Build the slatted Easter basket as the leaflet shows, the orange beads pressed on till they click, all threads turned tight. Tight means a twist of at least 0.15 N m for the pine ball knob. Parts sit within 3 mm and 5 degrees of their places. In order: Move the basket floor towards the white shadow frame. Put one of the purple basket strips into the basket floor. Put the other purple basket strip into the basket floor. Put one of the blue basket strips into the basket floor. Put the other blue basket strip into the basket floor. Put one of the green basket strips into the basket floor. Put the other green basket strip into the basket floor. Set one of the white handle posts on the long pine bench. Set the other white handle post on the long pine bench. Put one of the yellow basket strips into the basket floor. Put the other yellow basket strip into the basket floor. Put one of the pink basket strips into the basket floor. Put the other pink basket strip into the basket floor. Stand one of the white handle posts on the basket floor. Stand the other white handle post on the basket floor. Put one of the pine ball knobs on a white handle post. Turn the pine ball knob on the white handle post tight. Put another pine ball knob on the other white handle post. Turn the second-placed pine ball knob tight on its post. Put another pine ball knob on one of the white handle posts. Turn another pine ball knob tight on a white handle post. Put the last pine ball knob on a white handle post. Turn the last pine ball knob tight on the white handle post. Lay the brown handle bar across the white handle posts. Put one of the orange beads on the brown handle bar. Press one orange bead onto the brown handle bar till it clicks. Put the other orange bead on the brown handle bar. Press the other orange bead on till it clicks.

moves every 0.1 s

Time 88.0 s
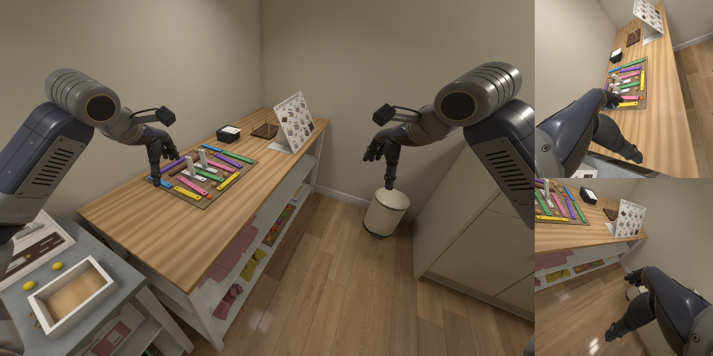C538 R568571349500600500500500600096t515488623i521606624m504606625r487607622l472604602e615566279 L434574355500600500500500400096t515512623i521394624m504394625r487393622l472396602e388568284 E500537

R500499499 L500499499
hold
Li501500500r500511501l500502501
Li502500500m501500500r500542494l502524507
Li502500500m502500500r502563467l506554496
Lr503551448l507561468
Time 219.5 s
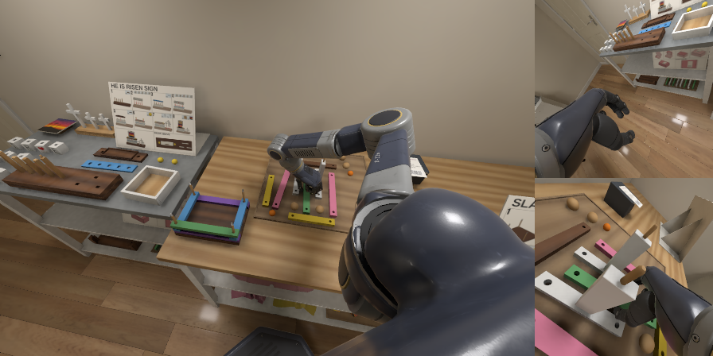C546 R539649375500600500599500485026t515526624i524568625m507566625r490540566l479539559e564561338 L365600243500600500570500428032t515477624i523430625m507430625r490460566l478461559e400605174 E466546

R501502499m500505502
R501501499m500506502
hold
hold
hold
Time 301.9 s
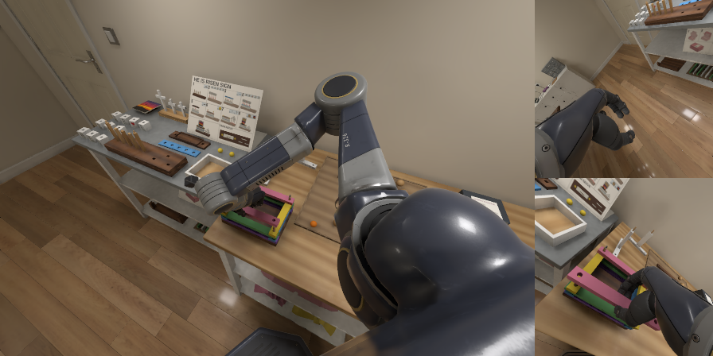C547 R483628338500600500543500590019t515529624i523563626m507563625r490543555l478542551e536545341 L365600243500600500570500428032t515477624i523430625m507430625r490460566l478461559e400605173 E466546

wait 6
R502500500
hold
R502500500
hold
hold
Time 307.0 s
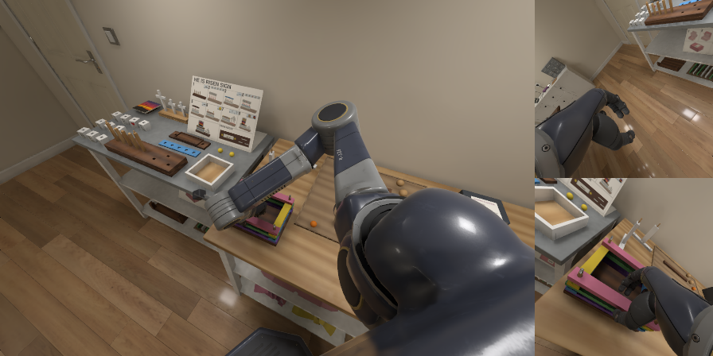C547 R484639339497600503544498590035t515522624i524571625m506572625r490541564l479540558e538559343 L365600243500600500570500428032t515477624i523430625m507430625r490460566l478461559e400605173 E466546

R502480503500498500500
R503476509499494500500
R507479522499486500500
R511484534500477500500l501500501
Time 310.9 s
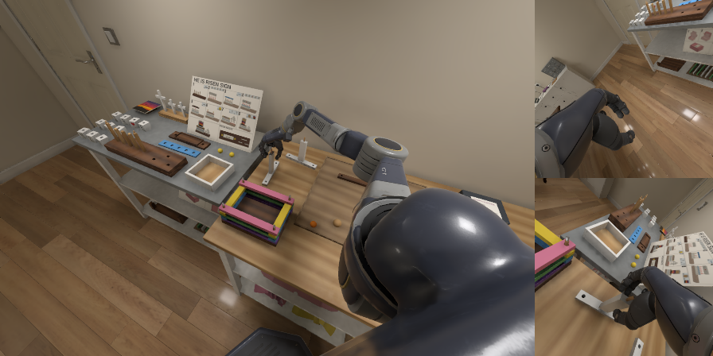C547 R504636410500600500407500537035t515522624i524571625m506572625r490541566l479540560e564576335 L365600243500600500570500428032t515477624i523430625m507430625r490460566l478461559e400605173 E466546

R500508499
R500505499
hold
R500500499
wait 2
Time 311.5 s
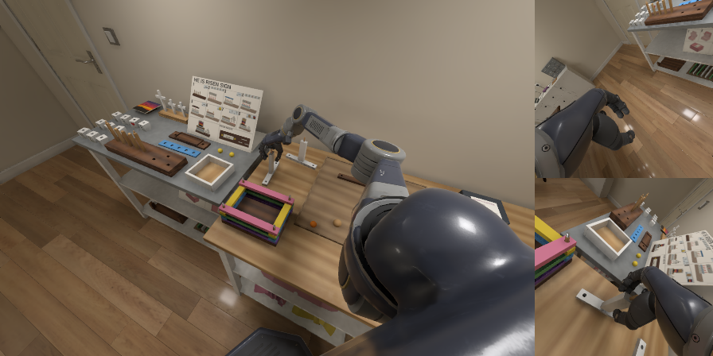C547 R504638410500600500407500537035t515522624i524571625m506572625r490541566l479540560e564578335 L365600243500600500570500428032t515477624i523430625m507430625r490460566l478461559e400605173 E466546

Rt500503500i500498500m500496500
Rt500504500i500497500
Rm500496500
Rt500503500i500497500m500495500
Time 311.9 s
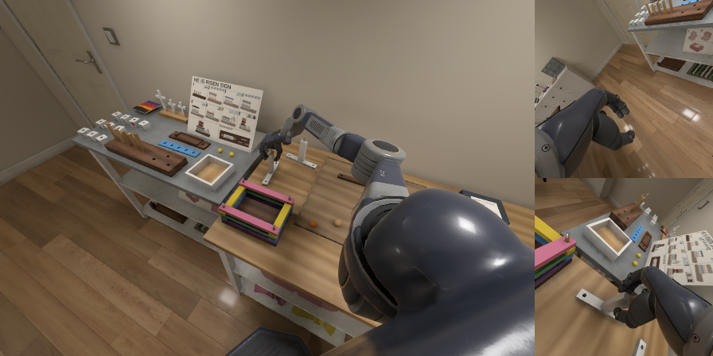C547 R504638410500600500407500537028t515526624i524569625m506567625r490541566l479540560e564578335 L365600243500600500570500428032t515477624i523430625m507430625r490460566l478461559e400605173 E466546

Rt500503500i500497500
Rm500495500
Rt500503500i500497500m500495500
Rt500503500i500497500m500495500
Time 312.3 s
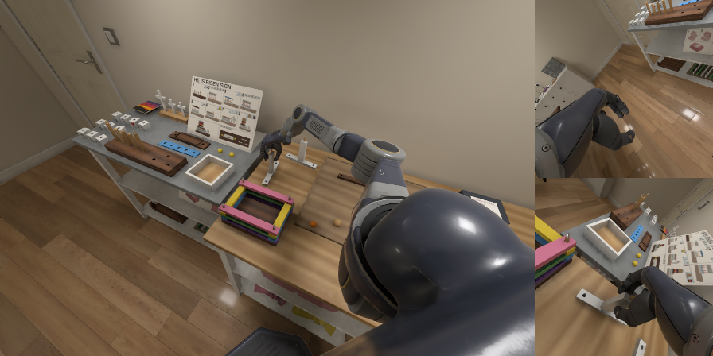C547 R504638410500600500407500537020t515529624i524565625m506561625r490541566l479540560e564578335 L365600243500600500570500428032t515477624i523430625m507430625r490460566l478461559e400605173 E466546

Rt500503500m500495500
Rt500503500i500497500m500495500
Rt500503500i500497500m500495500
Rt500499501i500497501m500501500
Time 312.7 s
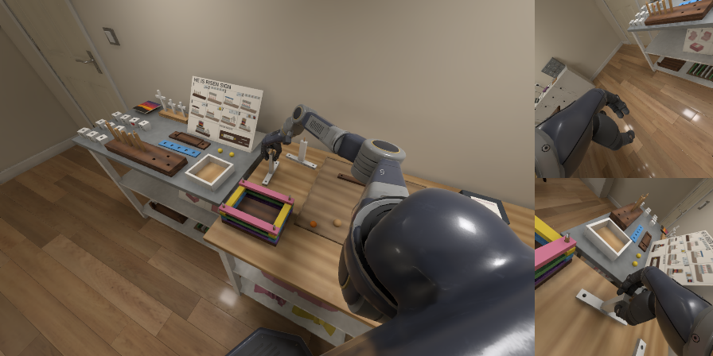C547 R504638410500600500407500537014t515530624i524562625m507557626r490541566l479540560e564578335 L365600243500600500570500428032t515477624i523430625m507430625r490460566l478461559e400605173 E466546

Rt500499500i500497500m500501499
Ri500496500
Ri500495500
Ri500496500
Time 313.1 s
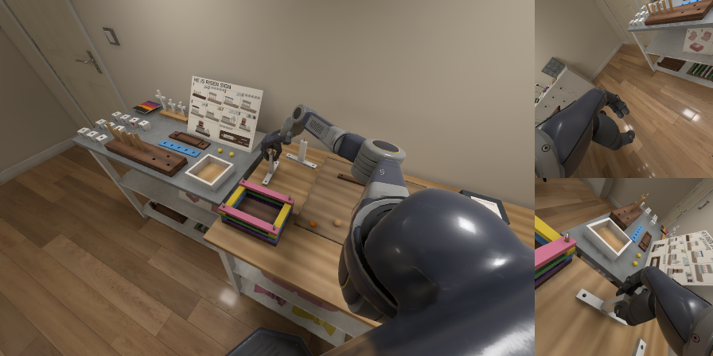C547 R504638410500600500407500537014t515529624i524558625m506558625r490541566l479540560e564578335 L365600243500600500570500428032t515477624i523430625m507430625r490460566l478461559e400605173 E466546

Ri500495500
Rt500505499i499498499m500499500
Rt501513497i498495498m499495498r500500498l500500498
Rt502521493i498492496m499492496r500500497
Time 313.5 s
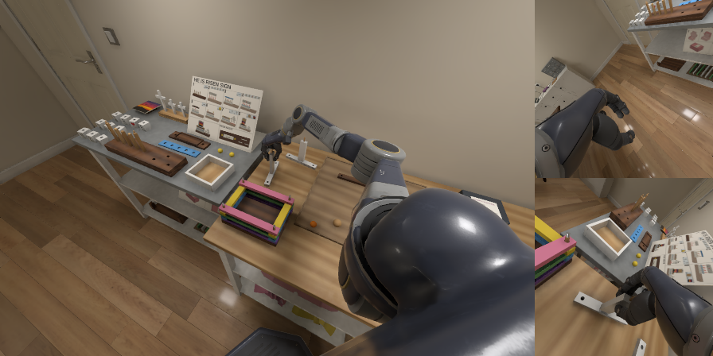C547 R504638410500600500407500537010t515531624i524556625m506557625r490541565l479540559e564578335 L365600243500600500570500428032t515477624i523430625m507430625r490460566l478461559e400605173 E466546

R501498498t503521493i498490496m499491496l500500497
R500493498i498489496m500491496r500500497
R499485497r499500497l501500498e502489503
R497472494t502520493l501501498
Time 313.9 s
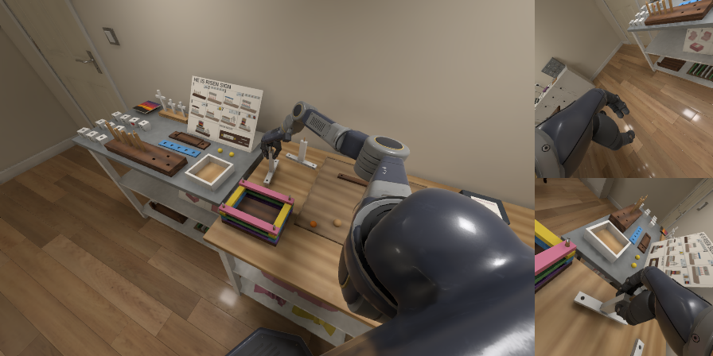C547 R503633409500600500407500537009t515532624i524555625m507557624r490541561l479540556e565576335 L365600243500600500570500428032t515477624i523430625m507430625r490460566l478461559e400605173 E466546

R494459490r500500497l501501498
R491450486l500500498
R488447482499501500500r500501497l500500498e509471498
R484451477e509470497
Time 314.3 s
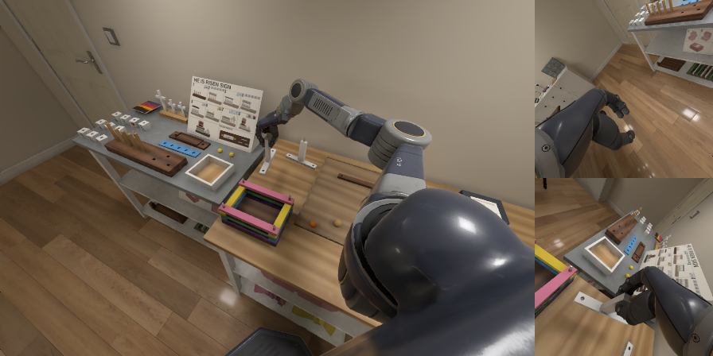C547 R498612403500600500408500538009t515532624i524555625m507557625r490541558l479540553e570566334 L365600243500600500570500428032t515477624i523430625m507430625r490460566l478461559e400605173 E466546

R480460471500501500500r500501498l500501498e508475497
R474474463500502500500e507480496
R470485458e504482497
R467495454499502500500t503520493r499501499l500501499e501486498
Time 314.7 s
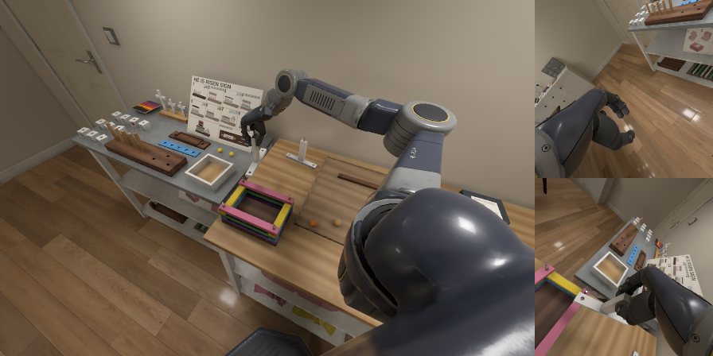C547 R486602387500600500408500540009t515532624i524555625m507557625r490542557l478541552e573555332 L365600243500600500570500428032t515477624i523430625m507430625r490460566l478461559e400605173 E466546

R465500453e497485500
R466503453500502500500
R469504456500502500500
R477506466
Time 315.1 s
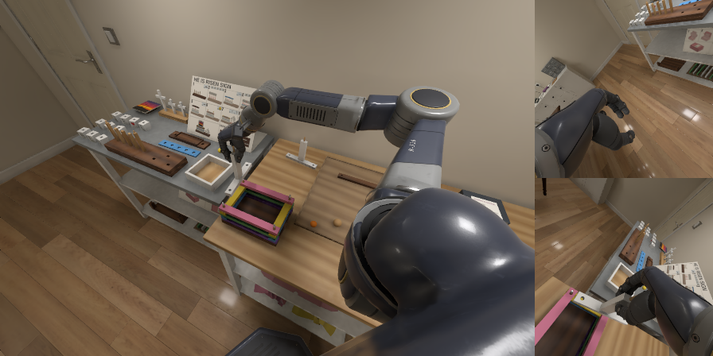C547 R472603367501600500410501543009t515532624i524555625m507557625r490542556l478542551e571548333 L365600243500600500570500428032t515477624i523430625m507430625r490460566l478461559e400605173 E466546

R485507478499501501500e493495503
R493507490
R499506497
hold
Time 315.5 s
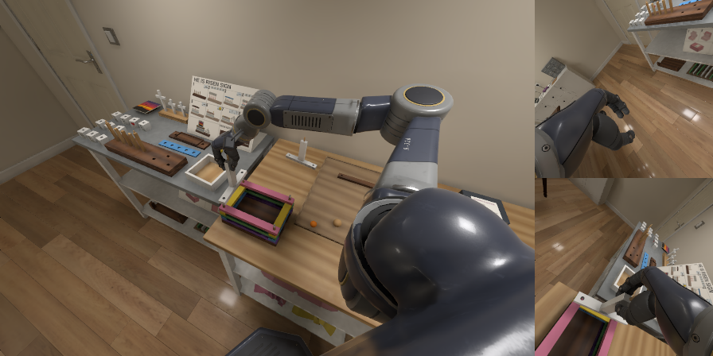C547 R469607363500600499410500544009t515532624i524555625m507557625r490542556l478542551e569548334 L365600243500600500570500428032t515477624i523430625m507430625r490460566l478461559e400605173 E466546

hold
hold
hold
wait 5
R501502498502503500500
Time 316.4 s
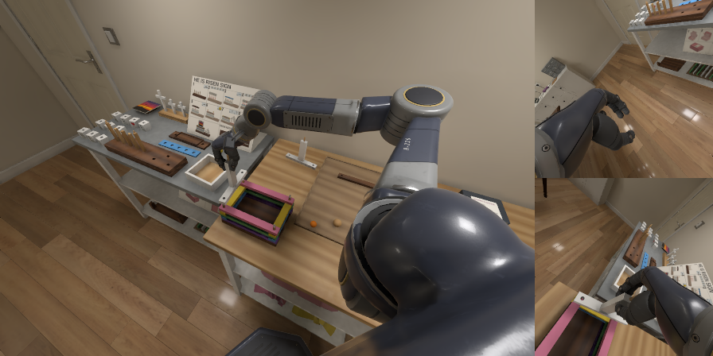C547 R469607364500600499410500544009t515532624i524555625m507557625r490542556l478542551e569548334 L365600243500600500570500428032t515477624i523430625m507430625r490460566l478461559e400605173 E466546

R500504497503505501500e501503500
R500505497503505501500e501508501
R500506497502504501500e502509501
R501506498501502501500
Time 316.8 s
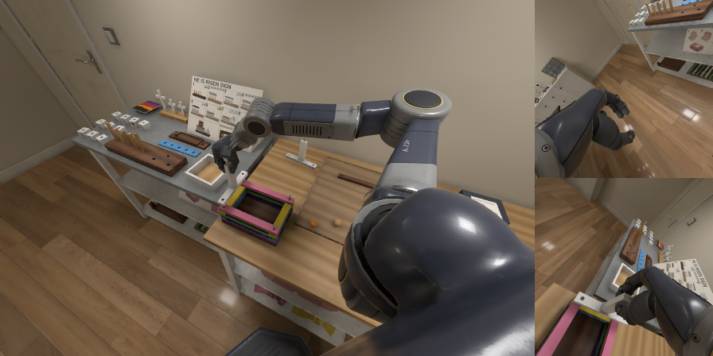C547 R469609363499600503413498550009t515532624i524555625m507557625r490542556l478542551e569550334 L365600243500600500570500428032t515477624i523430625m507430625r490460566l478461559e400605173 E466546

R501506499
R501504499
R500503499
hold
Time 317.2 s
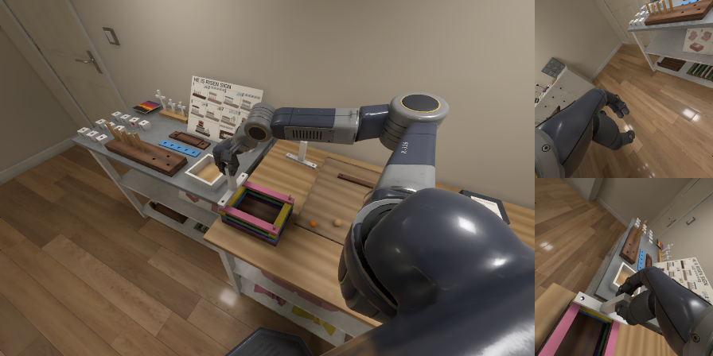C547 R469611363498600503414497550009t515532624i524555625m507557625r490542556l478542551e569551334 L365600243500600500570500428032t515477624i523430625m507430625r490460566l478461559e400605173 E466546

hold
hold
R501501499t504527489i497486494m499487493r500501500
R501504499t504528488
R501507499499500501500t504530488i496484493m498485493
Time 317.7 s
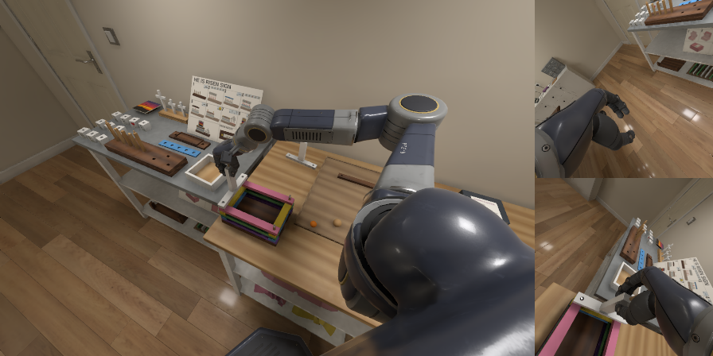C547 R469612363499600504414497550008t515533624i525555625m508557624r490543556l478542551e569552334 L365600243500600500570500428032t515477624i523430625m507430625r490460566l478461559e400605173 E466546

R501509499
R501508499
R501504499
R501501499
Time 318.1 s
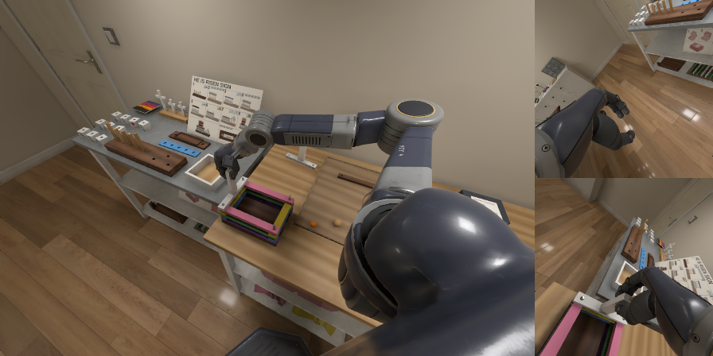C547 R469616363498600503414497550008t515532624i525555625m506556625r490543556l478542551e569554334 L365600243500600500570500428032t515477624i523430625m507430625r490460566l478461559e400605173 E466546

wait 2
Rt504523491i496488495m499489494
Rt501508498i499496499m500496498
Rt500499500i500501500m500501500
Rt500498500i501502500m500502500
Rt500497500i500503500m500503500
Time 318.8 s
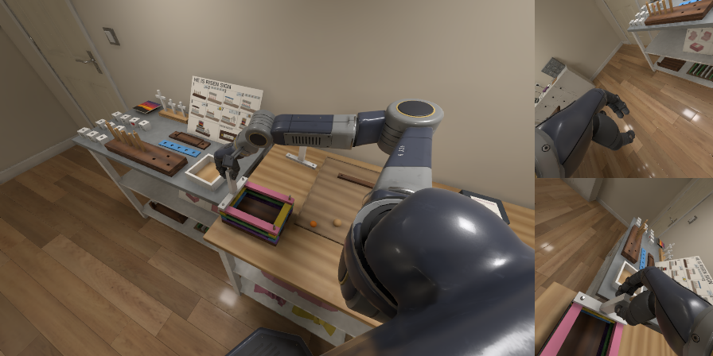C546 R469616363498600503414497550012t515530624i525557626m506558625r490543556l478542551e569554335 L365600243500600500570500428032t515477624i523430625m507430625r490460566l478461559e400605173 E466546

Rt500496500i500504500m500504500
Rt500489500i500514500m500513500r500498503l501498502
Rt500493500i499513500m500511500r500499503l500499503
Rr500498507l501498505
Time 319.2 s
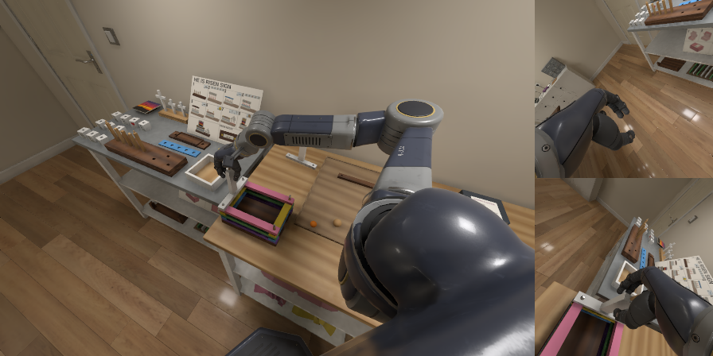C547 R469616363498600503414497550028t515523624i525565626m506566625r490542558l478541552e570555334 L365600243500600500570500428032t515477624i523430625m507430625r490460566l478461559e400605173 E466546

Rr500500504l500499503
Rr500500504l501498503
Rt501501500r500500502l501499503
Rr500500502
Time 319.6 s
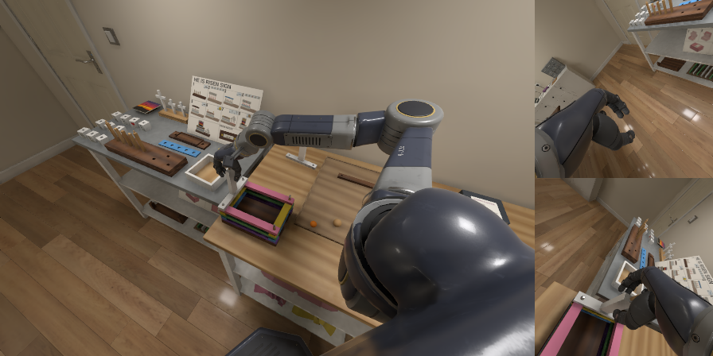C547 R469616363498600503414497550034t515522624i524571626m506571625r490541564l479539558e570555334 L365600243500600500570500428032t515477624i523430625m507430625r490460566l478461559e400605173 E466546

R501494499r500500502
R501487500l500500501
R504478502500502500500r500499501e500486498
R509472506500505500500r500499501e502482496
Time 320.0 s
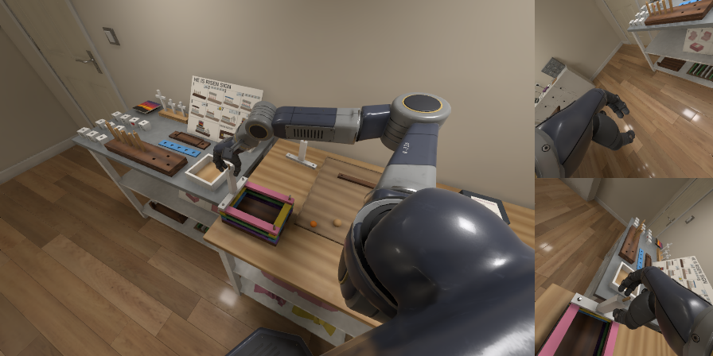C547 R470609364498600503415497552034t515522624i524571626m506571625r490541566l479538559e570551334 L365600243500600500570500428032t515477624i523430625m507430625r490460566l478461559e400605173 E466546

R518471515500512500500e508484493
R528473526500518500500e513495492
R537478534499524500500e513499492
R542484539499527500500e513505493
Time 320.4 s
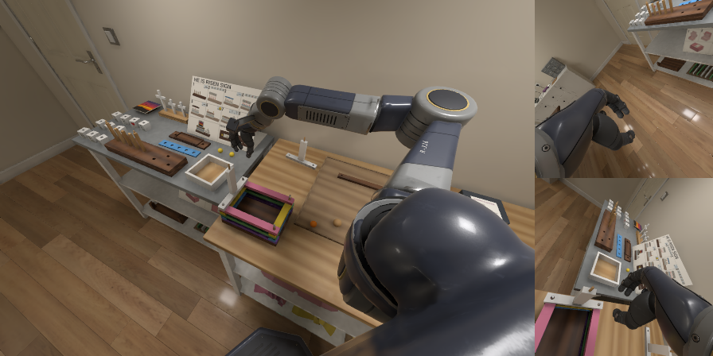C546 R483598376499600502434497575034t515522624i524571626m506571625r490540566l479539559e575547330 L365600243500600500570500428032t515477624i523430625m507430625r490460566l478461559e400605173 E466546

R544489541500529499500e509504495
R545493541500530499500e505497496
R545496542500530500500e501493498
R545498542500529500500e498493500
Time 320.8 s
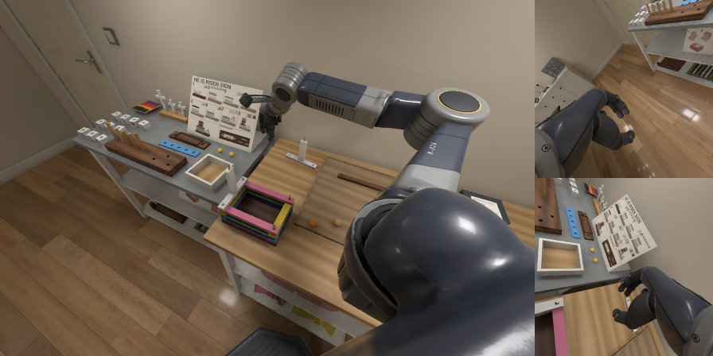C547 R503596395500600502474498597034t515522624i524571626m506571625r490540566l479539559e578547328 L365600243500600500570500428032t515477624i523430625m507430625r490460566l478461559e400605173 E466546

R545500541500529499500e494495503
R544502541500529499500e490506508
R542507540500529500500e487514511
R541515538500527500500
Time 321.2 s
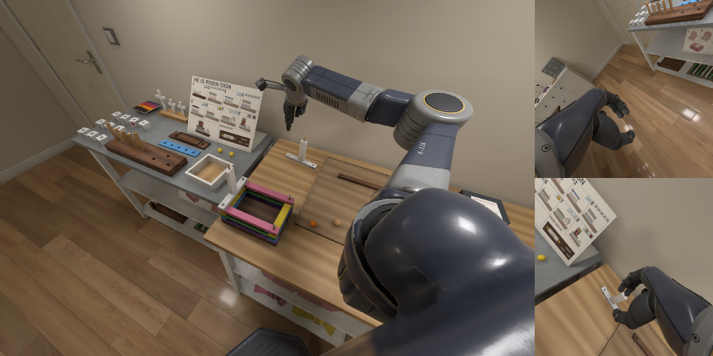C547 R522598413500600501518499598034t515522624i524571626m506571625r490540566l479539559e575549331 L365600243500600500570500428032t515477624i523430625m507430625r490460566l478461559e400605173 E466546

R537525533500524500500
R532535529500521500500
R528543526500519499500
R525544523500517499500e477521511
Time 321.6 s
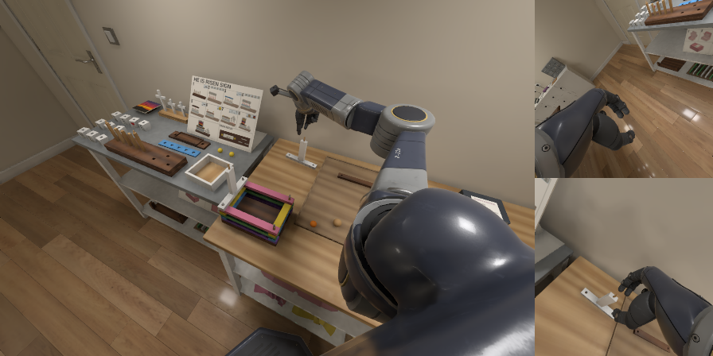C547 R536614426500600499548500588034t515522624i524571626m506571625r490540566l479539559e568558335 L365600243500600500570500428032t515477624i523430625m507430625r490460566l478461559e400605173 E466546

R518539517501512500500e480518509
R512530511501508500500
R505519504
R501509500
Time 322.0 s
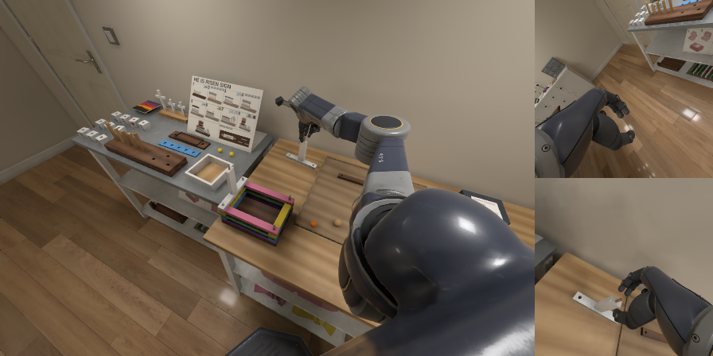C547 R540626430500600500557500582034t515522624i524571626m506571625r490540566l479539559e561564338 L365600243500600500570500428032t515477624i523430625m507430625r490460566l478461559e400605173 E466546

R500503499
hold
hold
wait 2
R500505499500501500500
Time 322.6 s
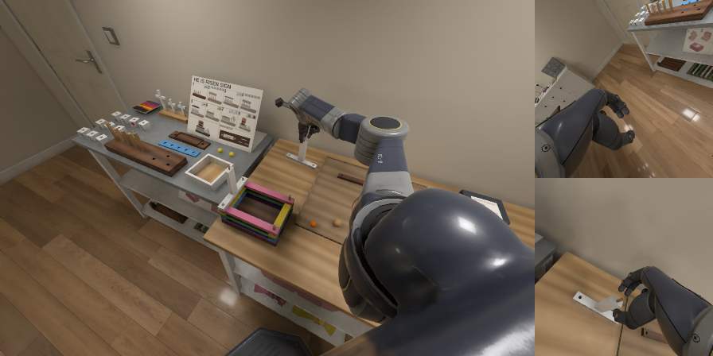C547 R540626430500600500556500583034t515522624i524571626m506571625r490540566l479539559e561565338 L365600243500600500570500428032t515477624i523430625m507430625r490460566l478461559e400605173 E466546

R500511500
R499516500
R500518500
R500517500
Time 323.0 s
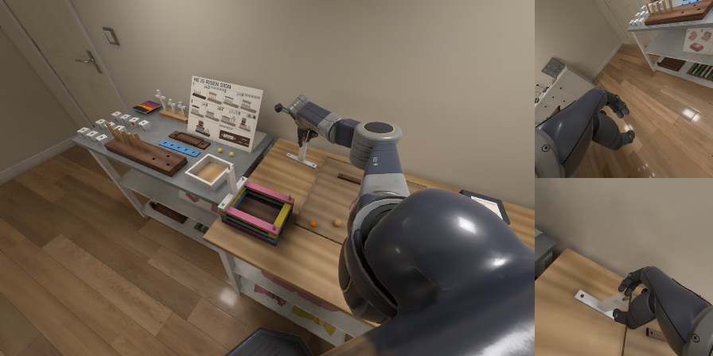C547 R540632431500600500557500582034t515522624i524571626m506571625r490540566l479539559e559569338 L365600243500600500570500428032t515477624i523430625m507430625r490460566l478461559e400605173 E466546

R500512500501500500500
R500508499
R500504498
R500502499
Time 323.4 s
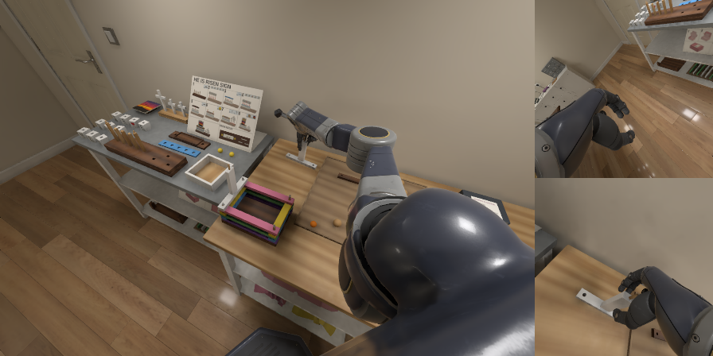C547 R540637431500600500557500582034t515522624i524571626m506571625r490540566l479539559e558571338 L365600243500600500570500428032t515477624i523430625m507430625r490460566l478461559e400605173 E466546

R501500499
hold
hold
Rt500503500i500495500m500496500
Rt500504500i500494500
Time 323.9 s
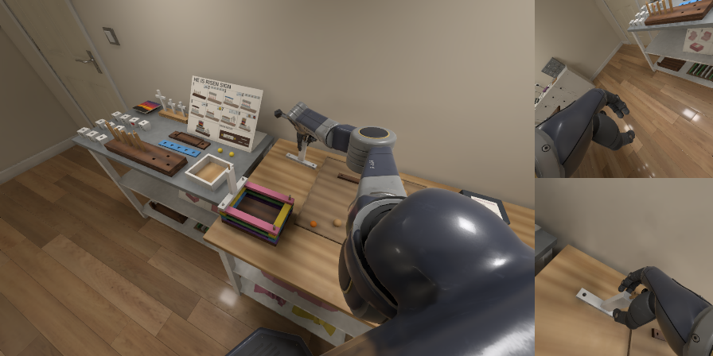C547 R540637431500600500557500582033t515523624i524571626m506570625r490540566l479539559e558571338 L365600243500600500570500428032t515477624i523430625m507430625r490460566l478461559e400605173 E466546

Rt500504500i500494500m500496500
Rt500504500i500494500m501496500
Rt500503500i500494500m501496500
Rt499503500i500494500m500496500
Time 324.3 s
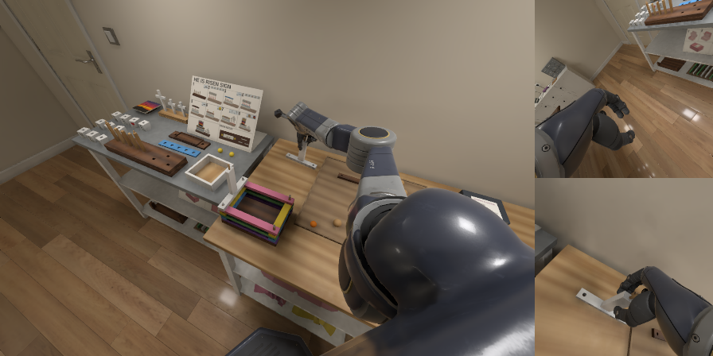C547 R540637431500600500557500582021t516528624i524562626m507565625r490540566l479539559e558571338 L365600243500600500570500428032t515477624i523430625m507430625r490460566l478461559e400605173 E466546

Rt499504500i500494500m500495500
Ri500494499m500495500
Rt500504500i500494499m500495500
Rt500499500i499499500m500495500
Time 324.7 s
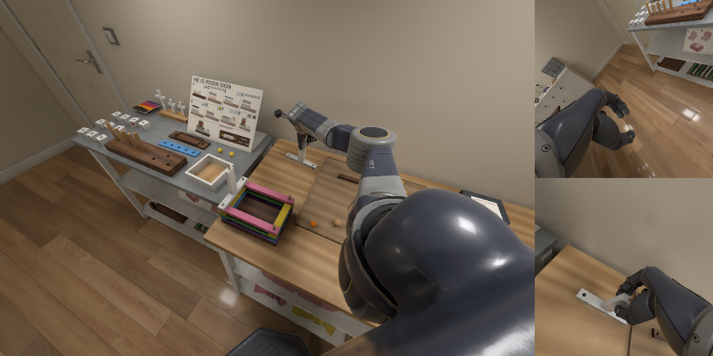C547 R540637431500600500557500582013t515530624i525557626m507559625r490540566l479539559e558571338 L365600243500600500570500428032t515477624i523430625m507430625r490460566l478461559e400605173 E466546

Rm500495500
Rm500495500
Rt501508499i500496499m500499499
Rt502517495i499492497m499497497r500500497l500501498
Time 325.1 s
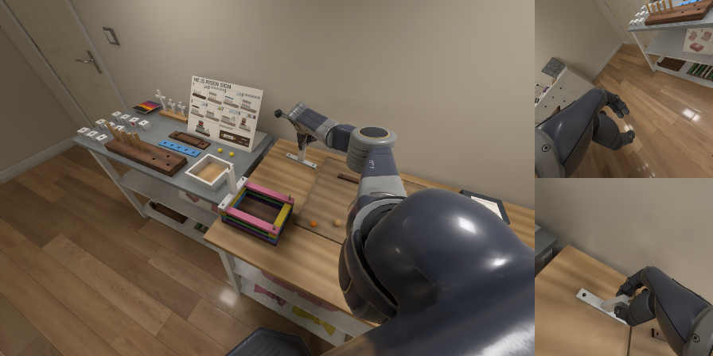C547 R540637431500600500557500582012t515529625i523556626m507555626r490540566l479539559e558571338 L365600243500600500570500428032t515477624i523430625m507430625r490460566l478461559e400605173 E466546

Rt502524492i498490496m499493495l501500497
Ri497489495m499490495r500500497l501501497
Ri498488495r500500497l501501497
R500494497r500500497
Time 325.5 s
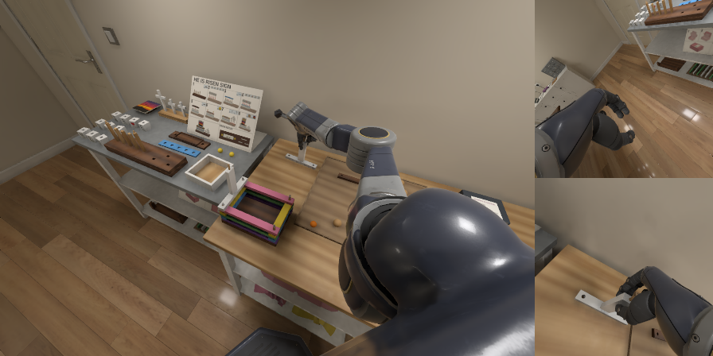C547 R540638431500600500557500582009t514532624i523556625m506556625r490540562l479540556e558571338 L365600243500600500570500428032t515477624i523430625m507430625r490460566l478461559e400605173 E466546

R499488493500497500500t503521493r500500497l500500498
R495480483500491500500i497489496r500500497l500500498e525486492
R491476471500484500500e538482485
R488476458500478500500r500501497l500501498e545483479
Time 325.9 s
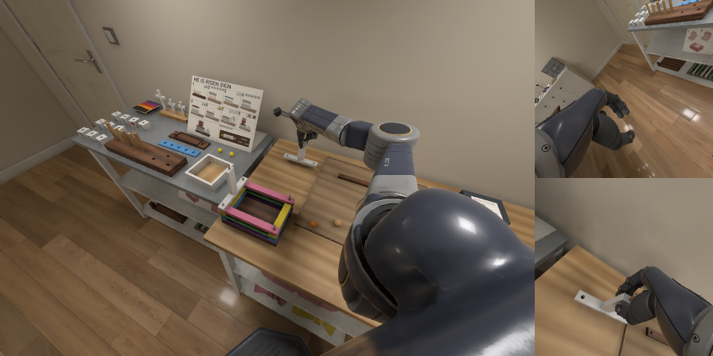C547 R538631424501600501546499589009t514532624i524555626m506557625r490540559l479540553e569566334 L365600243500600500570500428032t515477624i523430625m507430625r490460566l478461559e400605173 E466546

R485477449500473500500e546484473
R484478444499470500500e543488470
R483477444499469501500e538488469
R482479443499469501500i497488495r500501499l500501499e532489468
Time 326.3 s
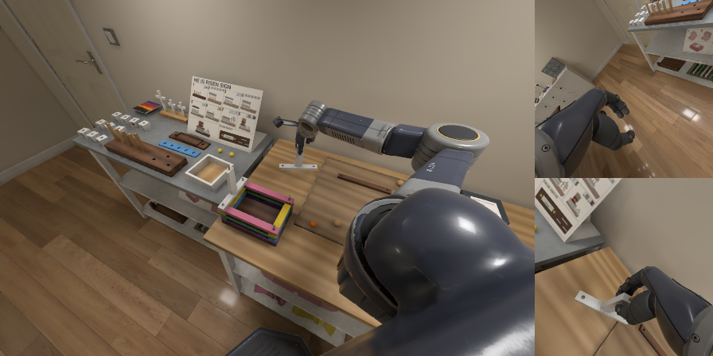C547 R531621401500600501504499600009t514532624i524555626m506557625r490541557l479541552e588560322 L365601243500600500570500428032t515477624i523430625m507430625r490460566l478461559e400605173 E466546

R482477444499469501500e528489469
R482478444499469500500e524491470
R482476444500469500500t504521493r499502499e519490472
R483478443499468500500e517495473
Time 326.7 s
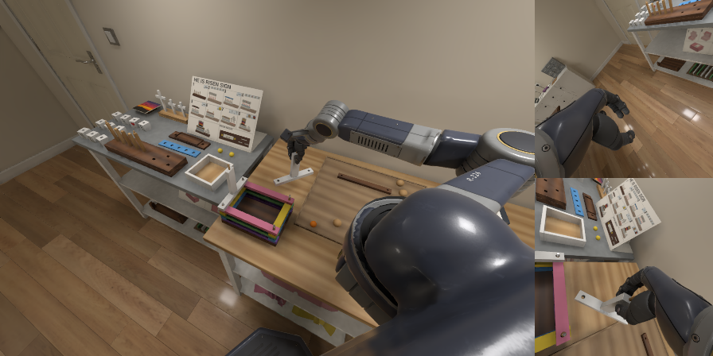C546 R523611377501600501459499591009t514532624i524555626m506556625r490542556l478542551e599555308 L365600243500600500570500428032t515477624i523430625m507430625r490460566l478461559e400605173 E466546

R482477444499468501500e514498476
R482477444499469501500
R483479445499470500500
R485487452499473500500
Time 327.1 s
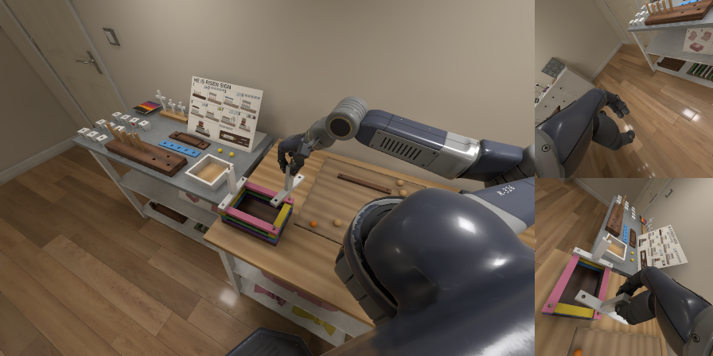C546 R515602353500600501423500563009t515532624i524555626m506556625r490543556l478542551e604555299 L365600243500600500570500428032t515477624i523430625m507430625r490460566l478461559e400605174 E466546

R488497462499478501500e503508494
R493508477499487501500e503510496
R497516489499494500500e501512500
R499515496e501509501
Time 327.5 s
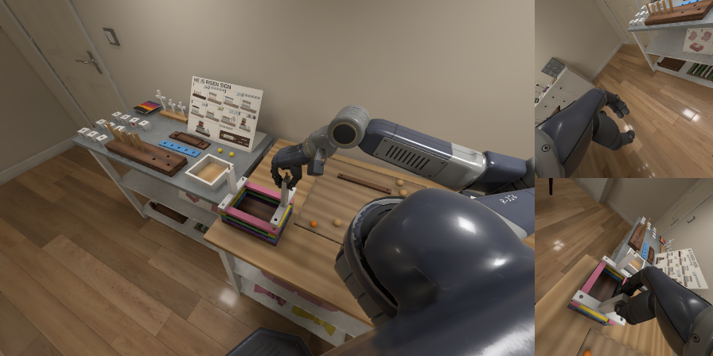C546 R512603342500600501411500546009t516532624i523555625m506556625r490543556l478542551e605559297 L365600243500600500570500428032t515477624i523430625m507430625r490460566l478461559e400605174 E466546

R500509499
R500503499
hold
hold
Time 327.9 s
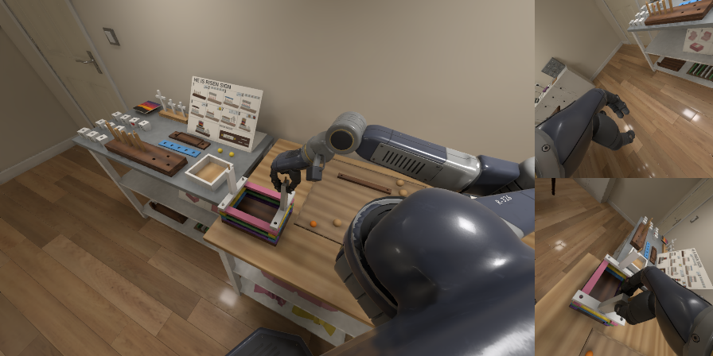C546 R511607342500600500410500544009t516532624i523555625m506556625r490543556l478542551e605561297 L365600243500600500570500428032t515477624i523430625m507430625r490460566l478461559e400605174 E466546

hold
Rt501521492
hold
hold
hold
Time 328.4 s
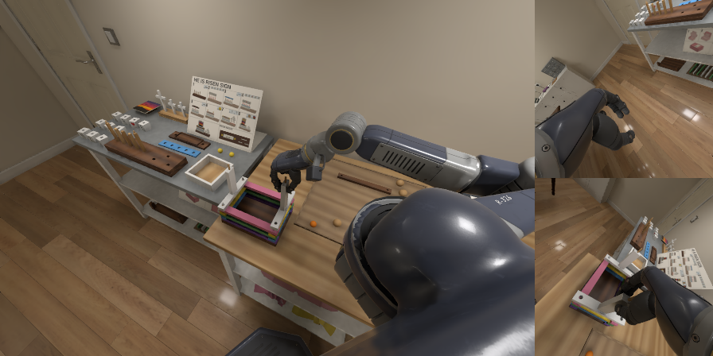C546 R511607342500600500410500545009t515532624i523555625m506556625r490543556l478542551e605561297 L365600243500600500570500428032t515477624i523430625m507430625r490460566l478461559e400605174 E466546

hold
R501501500503501501500
R500503501505502501500
R500505500
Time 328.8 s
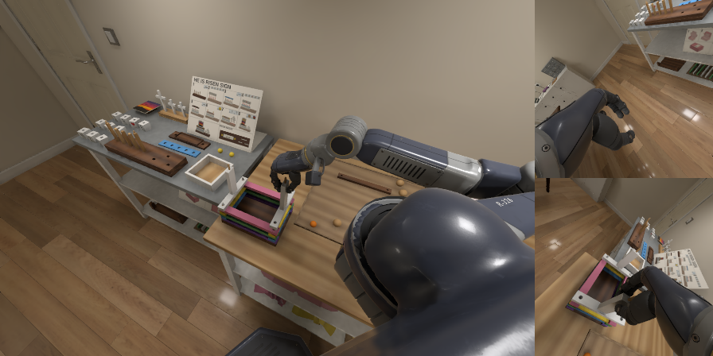C546 R511608342499600504411497546009t515532624i523555625m506556625r490543556l478542551e605562296 L365600243500600500570500428032t515477624i523430625m507430625r490460566l478461559e400605174 E466546

R500506499502501501500
R500505499
R501503500
R501502499
